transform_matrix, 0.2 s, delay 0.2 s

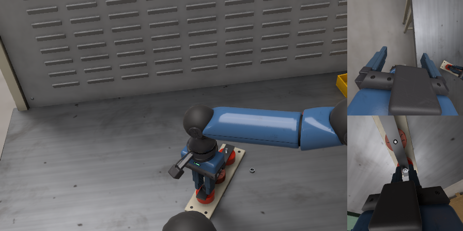R 612 41 63, -1 0 -100, -99 -16 1, 21. L 444 408 284, 45 24 -86, 53 -85 4, 94. Base. Camera 103 570 1002, 54 -49 -68, -72 -69 -9
right matrix: 0.159 -0.987 -0.005 0.612 -0.987 -0.159 0.000 0.041 -0.001 0.005 -1.000 0.063; gripper: 0.021
left matrix: 0.721 0.530 0.446 0.444 0.475 -0.847 0.239 0.408 0.504 0.039 -0.863 0.284; gripper: 0.094
base: 0.000 0.000 0.000

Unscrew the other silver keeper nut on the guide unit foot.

right matrix: -0.233 -0.972 0.002 0.612 -0.972 0.233 0.000 0.041 0.000 -0.002 -1.000 0.063; gripper: 0.002
